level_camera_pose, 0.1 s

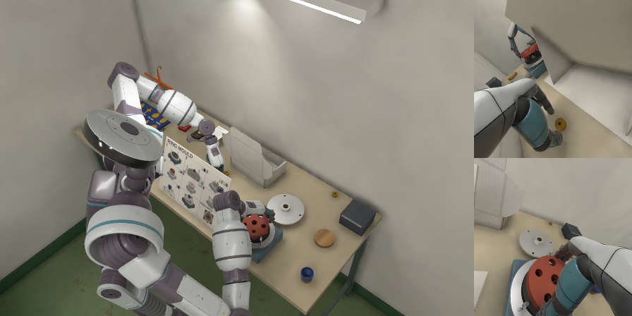R 10 1504 1051, 0 100 1, 95 -1 33, 119, tips 22 -11 152, 30 129 154, 6 128 155. L -171 1590 1406, -1 100 0, -48 0 88, 25, tips 21 -26 153, 22 -89 155, 9 -54 93. Base. Camera 2440, -3 72 69, 100 4 0
R502876513500600501595499533119t500500500i500500500m500500500 L457897602499600500452500588025t500500500i500500500m500500500 B500500500

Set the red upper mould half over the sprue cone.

R502877513500600501594500533104t499508501i500488503m499495500 L457899602500600500451500587025
